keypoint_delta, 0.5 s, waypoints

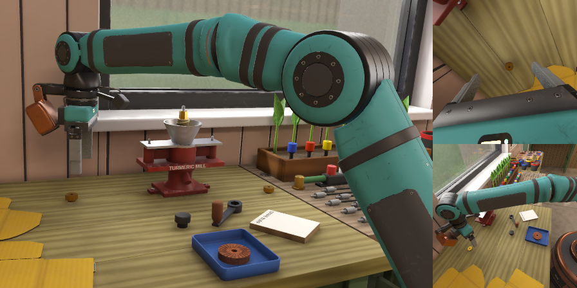R -266 283 973, 0 100 0, 8 0 -100, 110. Camera 372, 2 23 97, 100 -7 0

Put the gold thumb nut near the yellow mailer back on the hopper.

R482550490477501496521501503
